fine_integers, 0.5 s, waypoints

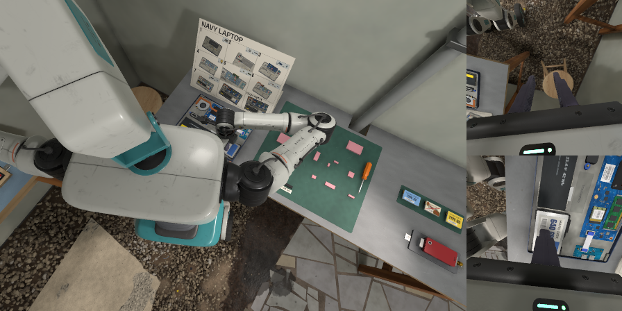R 275 -142 26, 0 0 -100, 91 -41 0, 0. L 340 401 216, 0 0 -100, -1 100 0, 42. Base. Camera -73 -191 940, 33 1 -95, 12 -99 3
27458,-14245,2585,26347,17049,42,0,33953,40127,21572,-84,31386,-73,4207,0,0,0

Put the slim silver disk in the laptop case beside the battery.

27523,-14009,4835,26384,17087,14,0,33991,40126,21571,-82,31383,-72,4207,-6,-2,0
